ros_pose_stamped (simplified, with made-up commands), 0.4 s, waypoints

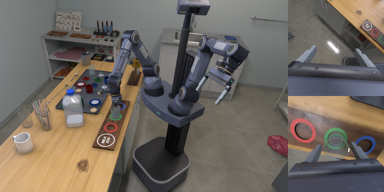R 444 -104 85, 0 0 -100, -44 -90 0, 84. L 274 458 469, 56 -4 -83, -8 -100 0, 110. Base. Camera 1010 888 992, -52 -63 -57, -80 60 6
right_pose: {position: {x: 0.4439, y: -0.1041, z: 0.0853}, orientation: {x: 0.974, y: -0.226, z: 0.000, w: 0.000}}
right_gripper: {position: 0.0840}
left_pose: {position: {x: 0.2739, y: 0.4585, z: 0.4694}, orientation: {x: 0.956, y: -0.039, z: 0.292, w: 0.010}}
left_gripper: {position: 0.1100}
base: {forward: 0.0000, left: 0.0000, turn_left: 0.000}

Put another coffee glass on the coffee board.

right_pose: {position: {x: 0.4454, y: -0.1086, z: 0.1300}, orientation: {x: 0.973, y: -0.230, z: 0.001, w: 0.000}}
right_gripper: {position: 0.0920}
left_pose: {position: {x: 0.2739, y: 0.4577, z: 0.4698}, orientation: {x: 0.956, y: -0.039, z: 0.290, w: 0.010}}
base: {forward: 0.0003, left: 0.0001, turn_left: 0.000}
